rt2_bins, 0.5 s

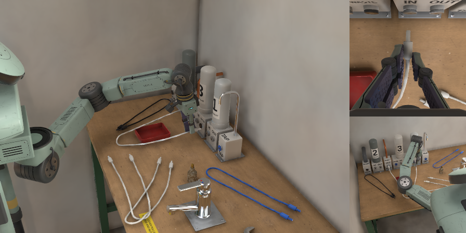R 824 85 91, 18 0 -98, -1 -100 0, 13. Base. Camera 250 -1147 949, 33 80 -51, 93 -38 1

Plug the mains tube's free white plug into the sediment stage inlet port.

0 137 125 111 127 130 128 255 128 128 128
